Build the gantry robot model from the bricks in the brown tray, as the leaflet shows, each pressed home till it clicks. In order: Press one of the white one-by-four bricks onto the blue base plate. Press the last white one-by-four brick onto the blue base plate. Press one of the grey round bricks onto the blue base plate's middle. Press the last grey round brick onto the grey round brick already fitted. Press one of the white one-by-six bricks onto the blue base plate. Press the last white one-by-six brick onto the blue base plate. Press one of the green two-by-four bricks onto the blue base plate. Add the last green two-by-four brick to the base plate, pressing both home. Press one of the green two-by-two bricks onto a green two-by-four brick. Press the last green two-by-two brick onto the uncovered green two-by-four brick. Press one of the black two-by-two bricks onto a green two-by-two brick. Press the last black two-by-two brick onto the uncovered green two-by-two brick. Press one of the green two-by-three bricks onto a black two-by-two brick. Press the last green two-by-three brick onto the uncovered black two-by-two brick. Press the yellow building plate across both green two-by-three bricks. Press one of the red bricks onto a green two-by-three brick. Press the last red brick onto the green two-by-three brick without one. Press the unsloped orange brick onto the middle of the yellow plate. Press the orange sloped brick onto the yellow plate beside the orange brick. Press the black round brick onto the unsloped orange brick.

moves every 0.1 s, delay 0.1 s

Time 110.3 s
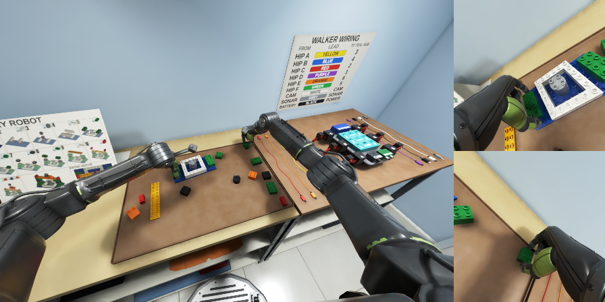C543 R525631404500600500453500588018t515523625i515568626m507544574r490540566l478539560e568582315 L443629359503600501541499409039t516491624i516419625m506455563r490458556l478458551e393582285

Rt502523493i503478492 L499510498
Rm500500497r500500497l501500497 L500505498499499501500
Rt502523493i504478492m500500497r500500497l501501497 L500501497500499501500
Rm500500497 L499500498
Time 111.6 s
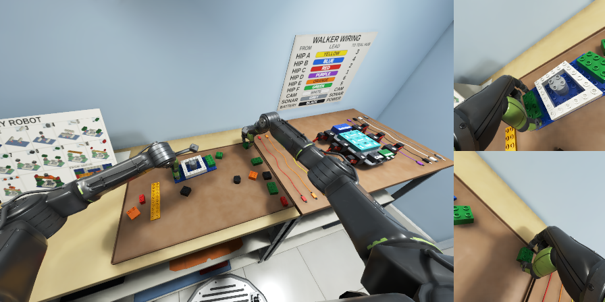C543 R526631404500600500453500588015t515525624i517566625m507544563r490541557l478541552e569582314 L443628358502600500542499409043t516493624i515415625m506455563r490458556l478458551e394581285

Rr499502499 Lt500504500i500494500m500502507r500501504l500501503
L500498499t500501500i500497500m500502508r500501507l501502506
R500499499 L500496499m500500506l500501503
L500494499m500499504r500500504l500500503
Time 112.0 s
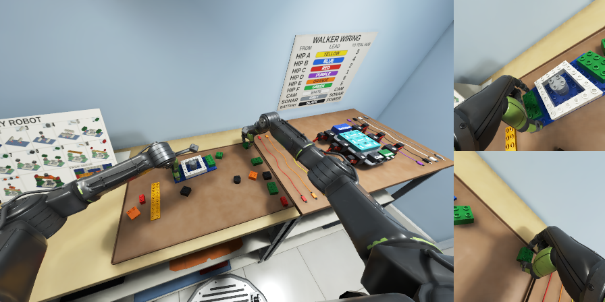C543 R526631404500600500453500588015t515526624i517566625m507545562r490543556l478542551e569582314 L443628358502600500542499409050t516498625i515409625m506457571r490459562l479460556e394581284

L500490499l500500502
L500487499t500499500r500500502
L500486499500502500500m500500501
L500487499500505500500t500495500i500505500l501501502
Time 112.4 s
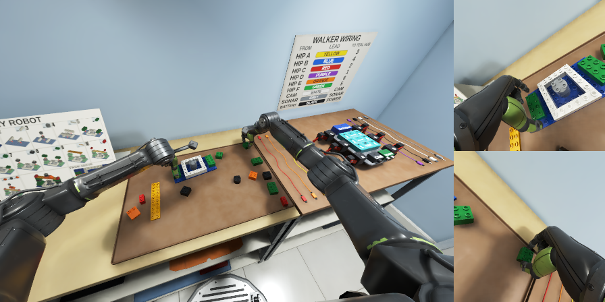C543 R525631404500600500453500588015t515526624i517566625m507545562r490543556l478542551e569582314 L443624358502600500542499409049t515497624i515410626m506456574r490459565l478460558e394580285

L500490499500509500500t500488500i500511500
L500494499500511500500i500511500
L500498498500512500500t500490500i500511500e493493496
L500499498500511500500t500491500i500505500
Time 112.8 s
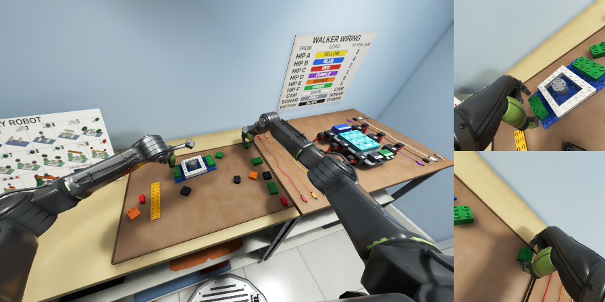C543 R525631404500600500453500588015t516526624i517566625m507545562r490543556l478542551e569582314 L443621358502600500529499404033t515487625i515420626m506456574r490459566l479461560e391578284

L500499499500509500500t500498500i500505500
L501499499500508500500t500498500i500504500
L500499499500506500500
L500499498500505500500t500488498i501512498m500500498r500500499l500499498
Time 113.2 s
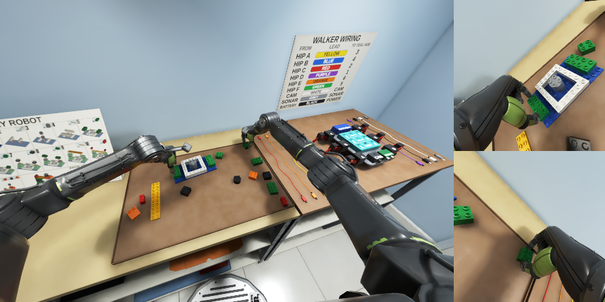C543 R525632404500600500453500588015t516526624i517566626m507545562r490543556l478542551e569582314 L443621358501600500516499401025t515482625i515427626m506456574r490459566l479461560e389576282

Rt504522493 L500500498t500495499i500505499m500500499r500501500l500500499
L500502499501501500500t499500500i499498500m500500501
L500504499r500500501l500500501
L500505499t500503501m500500501
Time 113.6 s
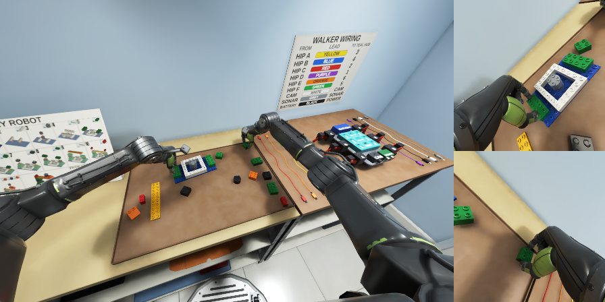C543 R525632404500600500453500588015t517526624i517566626m507545562r490543556l478542551e569582314 L443622357501600500512500401019t515477624i515430625m506456574r490460566l479461559e388576281

L500505499
L500506499
L501507499
L500511499
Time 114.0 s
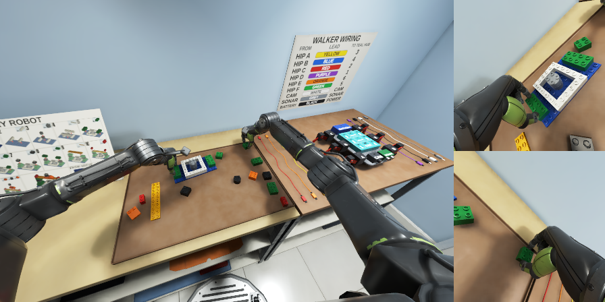C543 R525632404500600500453500588015t517526624i517566626m507545562r490543556l478542551e569582314 L443624358502600501512500401022t515479624i515428625m506456575r490460566l479461560e388578281

L500514499t501500500
L500517499i500499500
L500519498
L500521497498501500500t503497500i501497501
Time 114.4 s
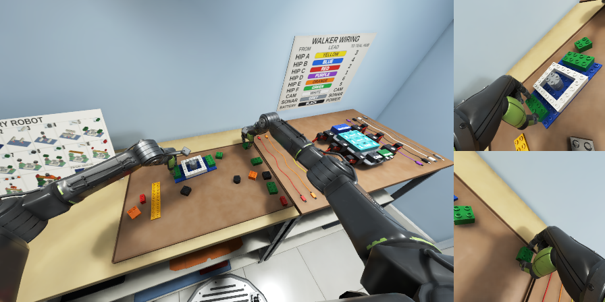C542 R525632405500600500453500588015t517526624i517566626m507545562r490543556l478542551e568582315 L443624359502600502512502401023t513482624i515430624m506457574r490460566l479461560e388578282

Lt503497500i501498501
L501518497t502492499i501503500m500500499r500500499l500500499
L501511497t502486498i501509499m500500497r500500497l500500497
Rt501522493 L501503497t502479496i502515497l501500497
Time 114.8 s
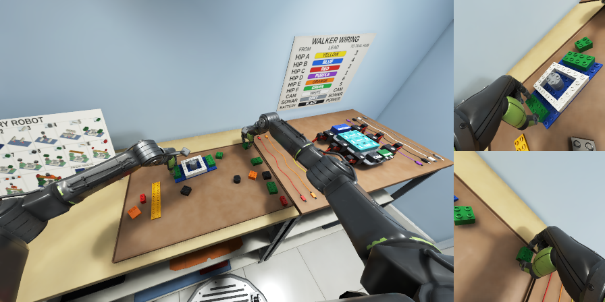C542 R525631405500600500453500588015t517526624i517566626m507545562r490543556l478542551e568582316 L443625360502600502512502401024t514482624i515431624m506456574r490460566l479461559e388579282

L501497497t503479496m500500497r500500497
L501492498t503484497i502509498m500500497r500500497l501499498
L501490498t500512502i499485503m500500502r500500502l500500502
Lm500500502r500500502l500500502
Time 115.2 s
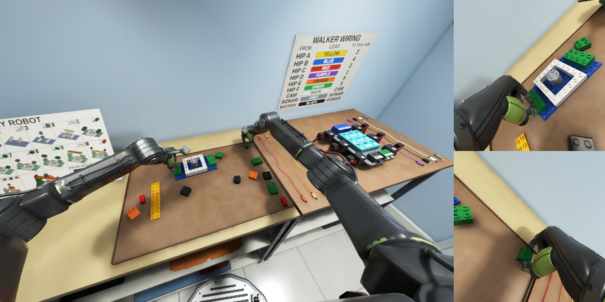C543 R525632404500600500453500588015t517526624i517566626m507545562r490543556l478542551e568581314 L443623358502600500511500401000t516464621i517444622m506456570r490460562l479460556e388578280

Ll500501503
Lm500500502r500500502l500500502
hold
R500497498 L500498498t500503500i500497500
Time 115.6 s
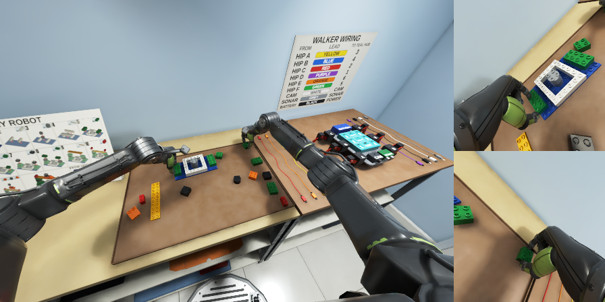C543 R526632404500600500453500588015t517526624i517566626m507545562r490543556l478542551e569582314 L443622357502600500511500401022t515479624i515427625m506457573r490460565l479461559e388577281

R499491498 L499495495500501500500
R494486495500501500500 L498492492500503500500
R481486486500502500500 L497490490500504500500
R468489477500503500500 L495489487500504500500
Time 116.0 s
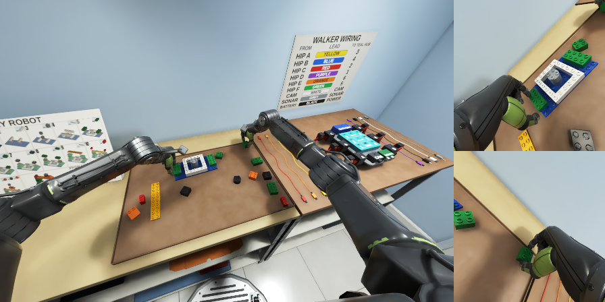C543 R523628403500600500454500589015t517526624i517566626m507545562r490543556l478542551e569581314 L442620355502600500509500400026t515482624i515425625m506457574r490460566l479461560e386576279

R458490472500504500500 L494486482500506500500
R454489469500505500500 L492484478500508500500
R452490467500505500500 L492483478500508500500
R453490469500505501500 L493484479500507500500
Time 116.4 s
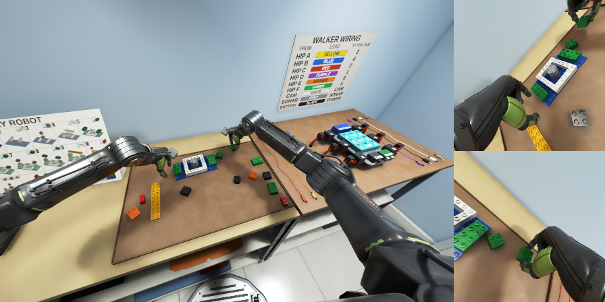C543 R505624391500600501460500592015t517526624i517566626m507545562r490543556l478542551e568584313 L439615348501600500499500400026t515482624i515425625m506457574r490460566l479461560e381574274

R454491470500505501500 L494485480500507500500
R458492472500505500500e476500503 L495486482500507500500
R464494476500504500500 L496489486500505500500
R473496482500503500500 L498492490500503500500
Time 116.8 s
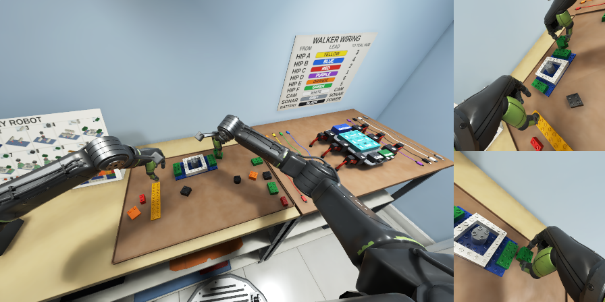C543 R486620379499600501467499594015t517526624i517566626m507545562r490543556l478542551e560586314 L437609340501600500489501401026t515482624i515425625m506457574r490460566l479461560e376570267

R487503490 L499495492500503500500
R497507496 L499496494
R501505499
R501501499
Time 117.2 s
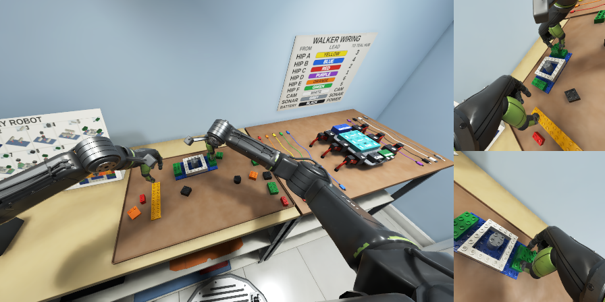C543 R481622376499600501469499595015t517526624i517566626m507545562r490543556l478542551e555586314 L436607337501600501486501401026t515482624i515425625m506457574r490460566l479461560e374568263

hold
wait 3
R502499500
hold
hold
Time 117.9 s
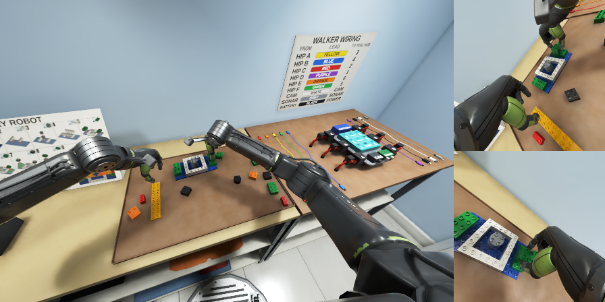C543 R481622376499600501469499595015t517526624i517566626m507545562r490543556l478542551e555587314 L436607337501600500486501401026t515482624i515425625m506457574r490460566l479461560e373568263

R502501500501497499500
R502503501501495498500
R501503501501496499500
R500501500
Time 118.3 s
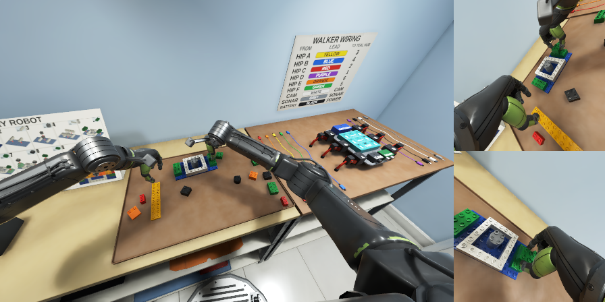C543 R481623376501600502465499594015t517526624i517566626m507545562r490543556l478542551e555587314 L436607337501600500486501401026t515482624i515425625m506457574r490460566l479461560e373568263

R501501499
R501500499t500522494i502477492
hold
R501500498
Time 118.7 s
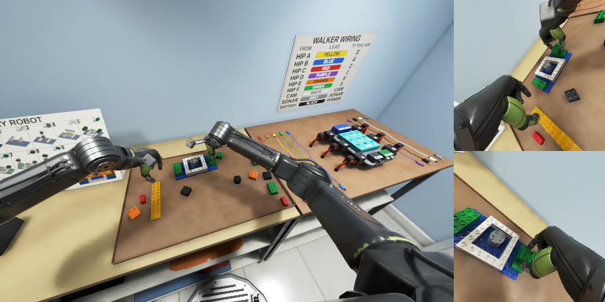C543 R481624376501600502464498593015t517526624i516566626m507545562r490543556l478542551e555587314 L436607337501600500486501401026t515482624i515425625m506457574r490460566l479461560e373568263

R502500498
R503500499
R503500500
R502501501
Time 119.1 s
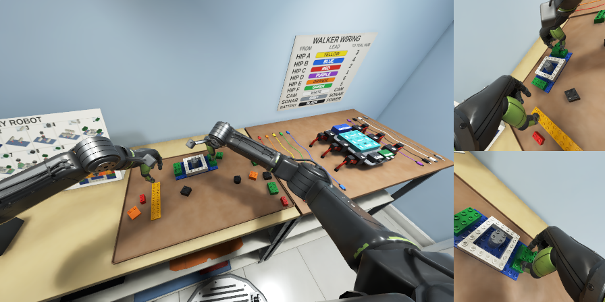C543 R481624376501600502464498593015t515525624i515566625m507545562r490543556l478542551e556587314 L436607337501600500486501401026t515482624i515425625m506457574r490460566l479461560e373568263

R501501500
R501502499
R501504499
R501506499
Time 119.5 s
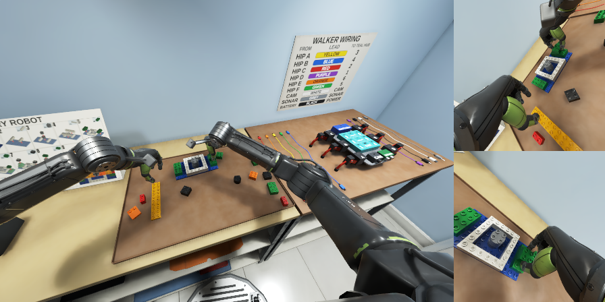C543 R481624377501600502464498593015t515525624i515566625m507545562r490543556l478542551e556587314 L436607338501600500486501401026t515482624i515425625m506457574r490460566l479461560e373568263

R502508499
R502509500
R502509500
hold
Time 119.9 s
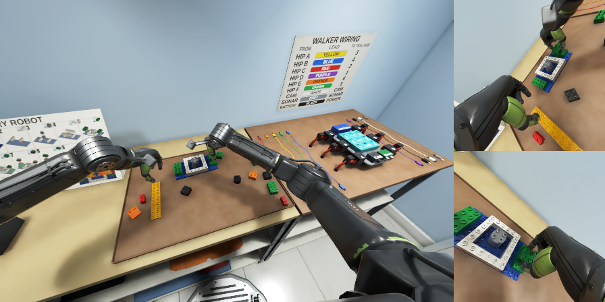C543 R481625377500600503464498593015t515525624i515566625m507545562r490543556l478542551e555588314 L436607338501600500486501401026t515482624i515425625m506457574r490460566l479461560e373568264

R503509500
R503508500
R502504499
R501500499
hold
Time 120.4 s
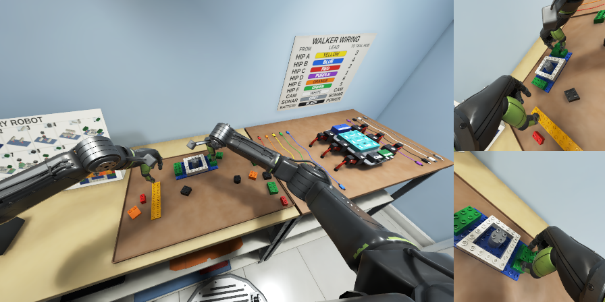C542 R481625377500600503464498593015t515525624i515566625m507545562r490543556l478542551e555588314 L436607338501600500486501401026t515482624i515425625m506457574r490460566l479461560e373568264

hold
hold
hold
R501499499t501518495i503484495 L503499500
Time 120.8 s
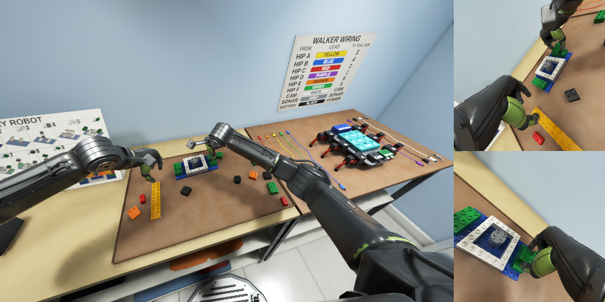C543 R481625377501600502464498593015t515525624i515565625m507545562r490543556l478542551e555588314 L436607338501600500486501401026t515482624i515425625m506457574r490460566l479461560e373568263

R502498499t500506499i501494499 L504499501t500493500i500506500r500500499l500500499
R502497499t500499500i500501500 L504499502t500498500i500502500r499500500l500501500
R501495499t500497500i500503500 L504499502t500491499i500508499m500500499r500500499l500500499
R501489499t500495500i500505500 L505499502t500502500i500498500m500500501r500500501l500500501
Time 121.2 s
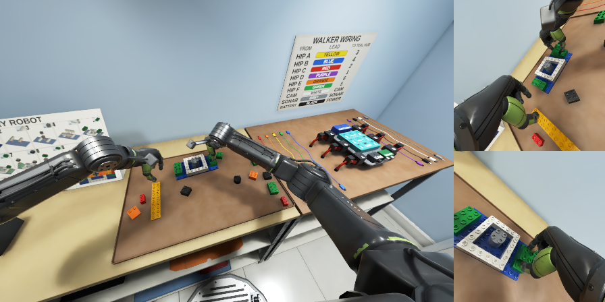C543 R481625376501600502464498593017t515524625i515567626m507545562r490543556l478542551e556588313 L437607338501600500486500401021t515478624i515428625m507457574r490460566l479461559e374569264

R504483498t500494500i500507500m500499505r500498504l500499504 L504498502m500500501
R521485492500502500500t500497500m500499506l500499503 L504498502t500505501
R541491485499504500500t499500500i500502500m500500506r500498507l501498506e538502495 L507499504
R555498480499506501500t500501500m499500506r500500504l501500503e551506488 L520502514
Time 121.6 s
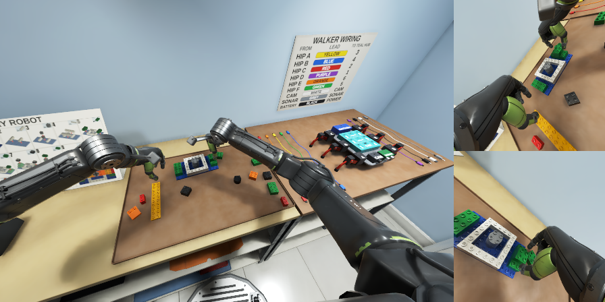C543 R485620375501600503465498594026t515518625i515574625m507544566r490541559l478541554e559587314 L438607339502600500486501401023t515479624i515427625m507457575r490460566l478461560e375569266

R562503478499506501500t500501500m499500505r500500504l500500503e555507482 L533504526500501501500
R564505478499506500500m500499504l500500502e555506477 L541506534
R563506478499506500500m500500502r500500502e554503473 L545507538e540505544
R562505477499507501500r500500502e552499469 L546507539
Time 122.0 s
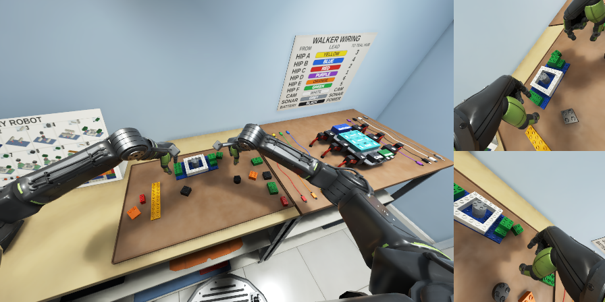C543 R509620367500600502473498596025t515519625i515574625m506544573r490541564l478540558e582589306 L449609350501600500485500401024t515480624i515426625m507457575r490460566l478461560e384572279

R560505477499506501500m500500501l501500501e549495467 L546507539
R553505480499505500500r500499501e543492469 L546507539
R543504484499504500500 L546508538
R526502490499503500500l500499501 L545508538
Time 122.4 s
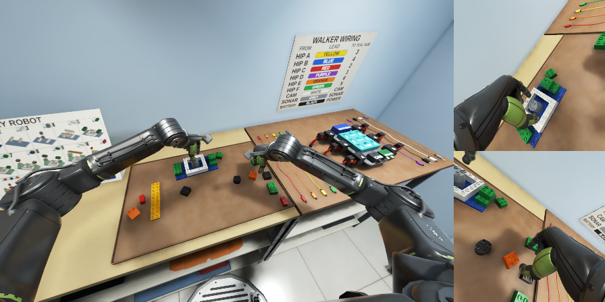C543 R534622358499600501482498598024t515519625i515574625m506543574r490541566l479540559e603587292 L469613367501600499485499401024t515480624i515426625m507457575r490460566l478461560e404573295

R511501495 L542509537501500500500
R504500498 L533512530
R503500498 L523514521
R503500497500501500500 L512514510
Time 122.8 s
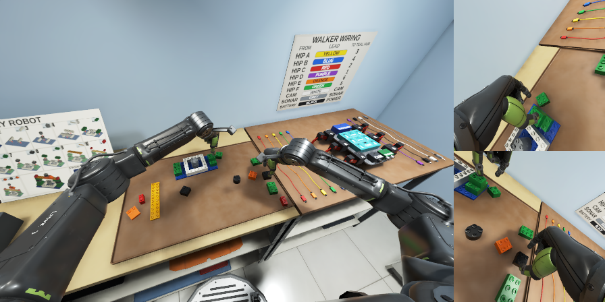C543 R541623355499600501484499599024t515519625i515574625m506543574r490540566l478539560e608585287 L487617382500600499485499401024t515480624i515426625m507457575r490460566l478461560e427573304

R503500496 L503513503
L498508499
hold
hold
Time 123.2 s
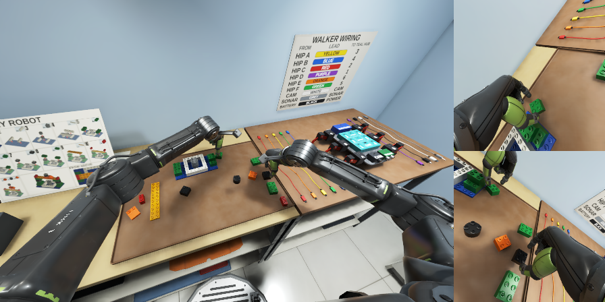C543 R543624354499600501485499599024t515519625i515574625m506543574r490540566l478539560e610585286 L490623385501600500485500401024t515480624i515426625m507457575r490460566l478461560e432575305

hold
L499499499
hold
L498499499
R498498499
hold
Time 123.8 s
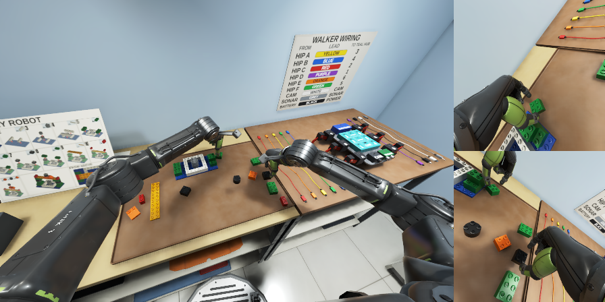C543 R543624355499600501485499599024t515519625i515574625m506543574r490540566l478539560e610585286 L490623385501600500485500401024t515480624i515426625m507457575r490460566l478461560e432575305

R498499499
hold
hold
R499505499 L499502499
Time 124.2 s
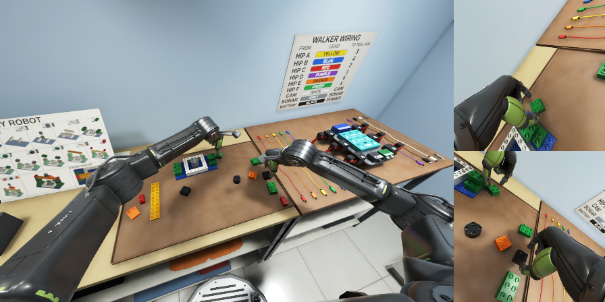C543 R542624355499600501485499599024t515519625i515574625m506543574r490540566l478539560e609585286 L490623385501600500485500401024t515480624i515426625m507457575r490460566l478461560e432575305

R499510500 L498505499
R499514500 L498507500
R499514499 L498508500
R499509499 L499508499
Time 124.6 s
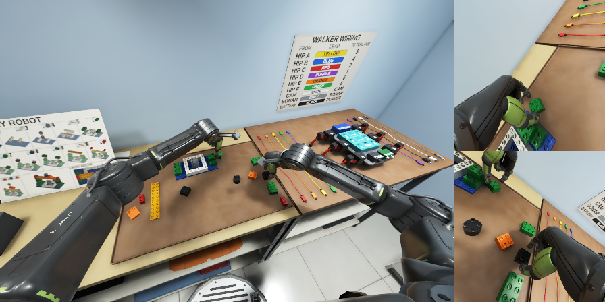C543 R542629355499600500485499599024t515519625i515574625m506543574r490540566l478539560e609587286 L490625385501600500485500401024t515480624i515426625m507457575r490460566l478461560e432576304

R499503499t500506500i500495500 L499508498t500494500i500504500e502501500
R499501499 L500506499
Ri500495500 L499504499t500494500
Rt500505500i500494500 Lt500495500i500504500
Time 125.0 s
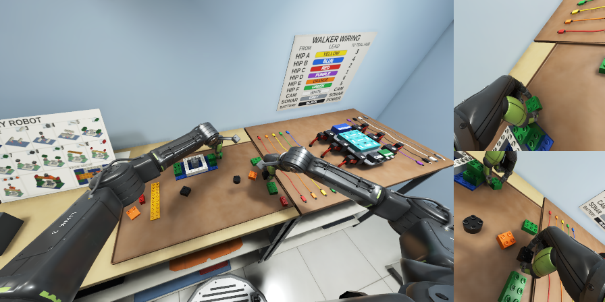C543 R542631355499600501485499599018t515524625i515570626m506543574r490540566l478539560e609588285 L490629385501600500485500401018t515476624i516429625m507457575r490460566l478461560e433577304

Rt500500499i500497500 L499500499t500496500
Rt500508498i501492498m500500499r500500499l501501499 Lt500497499i500502499l500500499
Rt501517495i502484495m500500497r500500497l501500497 L499499499t501489497i501510498m500500497r500500498l501500498
Rt502524493i503478492l501500497 Lt502480494i502518495r500500497l501500497
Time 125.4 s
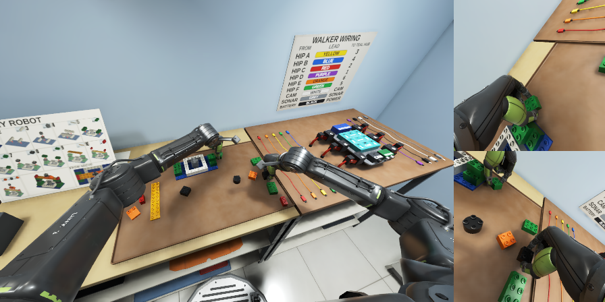C543 R542631355499600501485499599016t515525624i515567625m506543574r490540566l479539559e609588285 L490630385501600500485500401015t515474624i515430625m507457575r490460566l478461560e433578304

Ri503479493m500500497r500500497l501500497 Lt502478493i503521494m500500497r500500497
Rm500500497r500500497l501500497 L499497499t502478493i503522493m500500497r500500497l501500497
Rm500500497 L499490499m500500497r500500497
Rm500500497r500500497l500500498 L499480498m500500497r500500497l501500498
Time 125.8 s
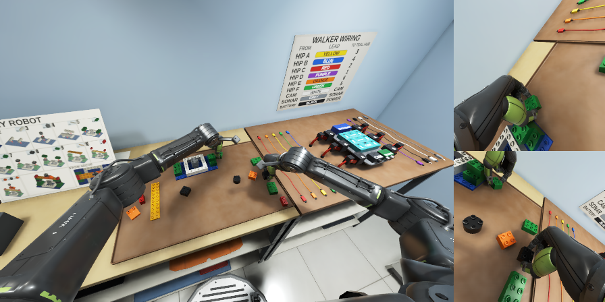C543 R542631355499600501485499599014t515526624i515567625m507543569r490540562l479539555e609588285 L490629385501600500485500401013t515472624i516431625m507457570r490460563l479461556e433578304

L495467496500498500500m500500497r500500497l500500498
Rm500500497r500501497l500500498 L488458492500496500500
L470465484500491500500m500500497r500500497l500500498
Rm500500497r500501498l500501498 L453480475500486500500e456494490
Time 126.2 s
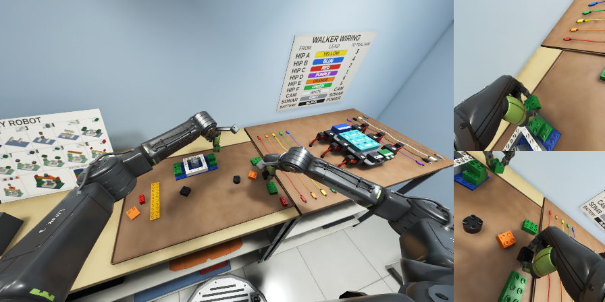C543 R542631355499600501485499599014t515526624i515567625m507543566r490540559l479539553e609588285 L486615383501600500489500401013t515472624i516431625m507456567r491460559l479461554e429573305

L444491470499483500500m500500497r499499498l500499498e451498484
L443496469499482500500
Rm500501499r500501499l500501499 L444502469499482500500
L447505471500483500500m500499499r500499499l500499499
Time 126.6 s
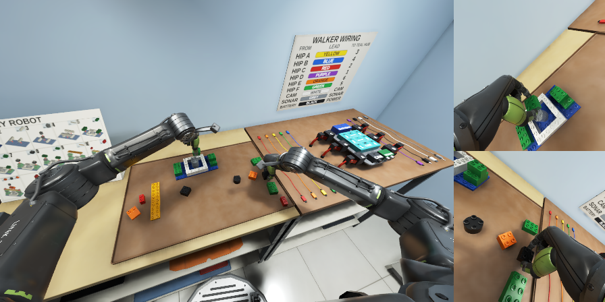C543 R542631355499600501485499599014t515526624i515567625m507543564r490541557l478540552e609588285 L463612371501600501514500401013t515472624i516431625m507456564r490460557l479460552e409572298

L456512475499486500500
Rm500501499r499502499l500501500 L467517482499490500500
L480518489499494500500r500498499l500499500e487505488
L489515494500497500500
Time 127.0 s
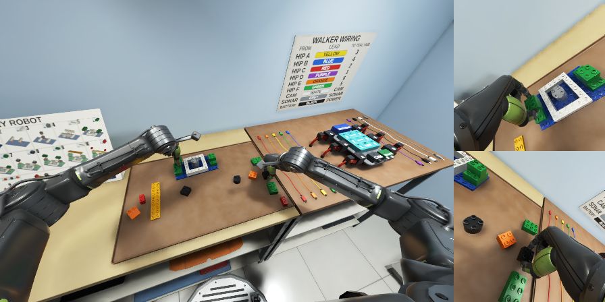C543 R543631355499600501485499599015t515526624i515567625m507545563r490542556l478541551e609588285 L446617362501600500532500405014t515472624i516431625m507456563r490459556l478459551e396576289

L496507497500499500500
hold
hold
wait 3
L501499499
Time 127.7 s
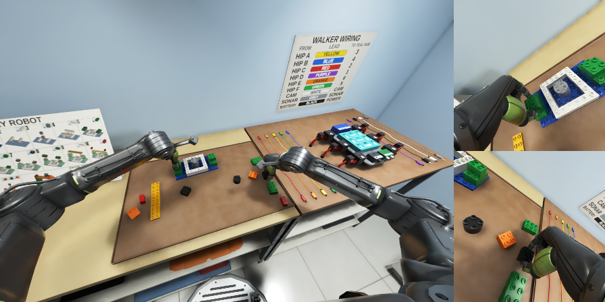C543 R543631355499600501485499599015t515526624i515567625m507545562r490543556l478542551e609588285 L445620361501600500534500406014t515472624i516431625m507456563r490457556l478458551e394577287

hold
hold
hold
L499501499500500501500
L499503499500500502500
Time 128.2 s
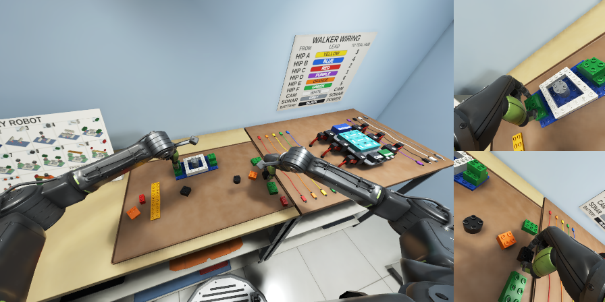C543 R543631355499600501485499599015t515526624i515567625m507545562r490543556l478542551e609588285 L445620361501600500534500406014t515472624i516431625m507456563r490457556l478458551e394577287

L500504499500500502500
L500502499
L499501499
hold
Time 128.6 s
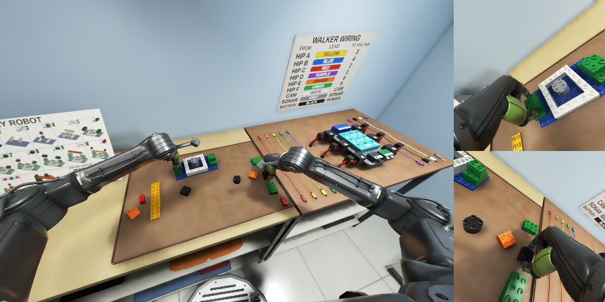C543 R543631355499600501485499599015t515526624i515567625m507545562r490543556l478542551e609588285 L445622361499600500534500406014t515472624i516431625m507455563r490457556l478458551e395577287

L500500499
hold
hold
L500500500
L499500500
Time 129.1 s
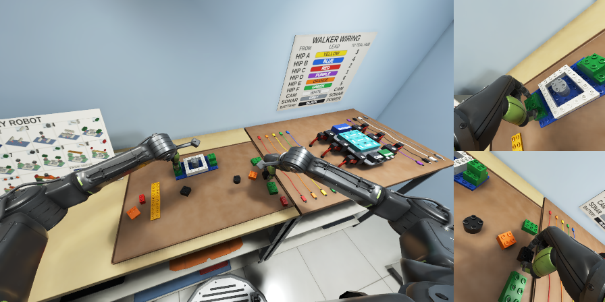C543 R543631355499600501485499599015t515526624i515567625m507545562r490543556l478542551e609588285 L445622362499600500534501406014t515472624i516431625m507456563r490457556l478458551e395577288

L498500499
L499500499
L500501498
L500503498
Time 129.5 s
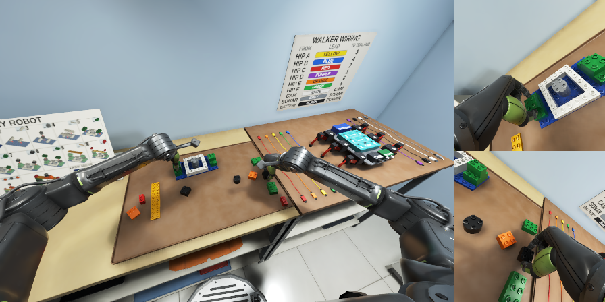C543 R543631355499600501485499599015t515526624i515567625m507545562r490543556l478542551e609588285 L445623362499600500534501406014t515472624i516431625m507456563r490457556l478458551e395578287

L499505498
L499507498
R499499499 L499508498
L499509498
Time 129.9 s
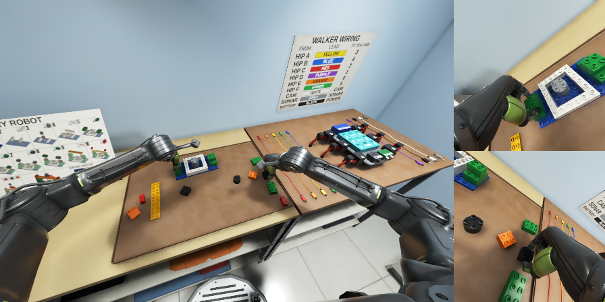C543 R542631355499600501485499599015t515526624i515567625m507545562r490543556l478542551e609588286 L444623362499600501534501406013t515472624i515431625m507456563r490457556l478458551e395578288

L498508498
hold
L498507498
L499503498
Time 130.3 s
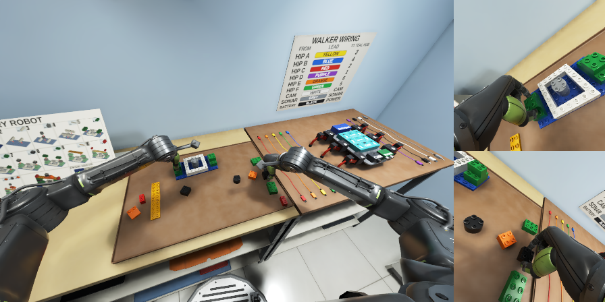C543 R542631355499600501485499599015t515526624i515567625m507545562r490543556l478542551e609588286 L444624362499600501534501406013t515472624i515431625m507456563r490457556l478458551e394578288

L500500499
L500499499
hold
hold
